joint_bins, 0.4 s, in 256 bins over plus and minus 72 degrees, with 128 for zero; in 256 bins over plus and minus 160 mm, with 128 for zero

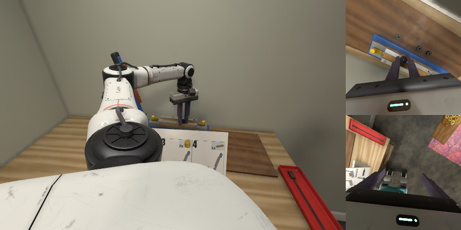R joints 126 14 -84 68 -61 115 -118, 434 -72 460, 0 0 -100, 0 -100 0, 128. L joints 81 101 -88 71 94 -85 75, 255 719 121, 0 0 -100, -96 -26 0, 25. Torso joints 394. Base. Head 80 32. Camera 86 87 565, 15 83 -53, 98 -18 0

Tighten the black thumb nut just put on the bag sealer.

128 128 128 128 128 128 128 255 125 129 130 129 129 129 57 25 128 128 128 128 128 128
